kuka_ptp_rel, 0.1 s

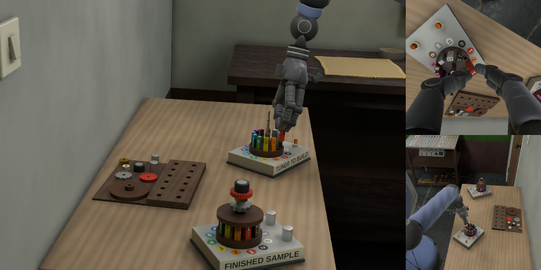R joints 122 49 -117 133 -59 5 68, 613 -161 139, 18 24 -95, -29 94 19, 15, tips 0 -13 176, 15 11 179, -15 38 178. Torso joints 565. Base. Camera 789 1602 718, 2 -94 -33, -100 -3 4

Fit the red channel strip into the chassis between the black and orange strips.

PTP_REL {A1 0.16, A2 0.08, A3 -0.81, A4 0.00, A5 0.68, A6 -0.44, A7 -0.51}
GRIP(0.7)
